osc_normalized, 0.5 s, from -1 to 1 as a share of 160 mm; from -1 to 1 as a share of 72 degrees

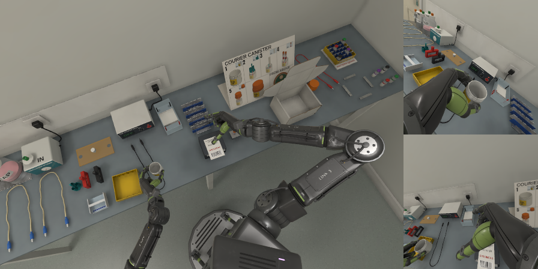R 399 -336 335, 44 62 -64, 81 -58 0, 72, tips 15 -12 123, 15 106 124, 6 44 75, -10 40 66, -21 39 60. L 506 -69 178, 35 -79 -50, -91 -42 4, 48, tips 15 -15 124, 24 -78 125, 7 -78 125, -10 -43 56, -22 -42 51. Base. Camera 159 -56 1183, 27 -26 -93, -76 -65 -4

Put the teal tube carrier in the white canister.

[0.004, -0.001, -0.002, 0.000, 0.000, 0.000, -0.50, 0.000, 0.000, 0.000, 0.000, 0.000, 0.000, 0.000, 0.000, 0.000, 0.000, 0.000, 0.000, 0.000, 0.000, 0.000, 0.003, -0.002, -0.002, 0.000, 0.000, 0.000, 0.31, 0.000, 0.000, 0.000, 0.000, 0.000, 0.000, 0.000, 0.000, 0.000, 0.000, 0.000, 0.000, 0.000, 0.000, 0.000, 0.419, 0.878, 0.018]
